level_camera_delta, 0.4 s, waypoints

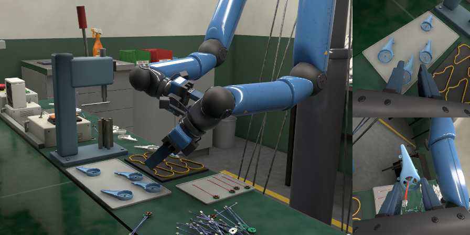R 93 250 1095, 85 36 -37, 23 -91 -36, 39. L -53 347 969, -68 71 20, 28 -1 96, 30. Base. Camera 426, 0 24 97, 100 -1 0

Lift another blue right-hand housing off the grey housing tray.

R503537495484457564461 L501503500500498500500 B500500500
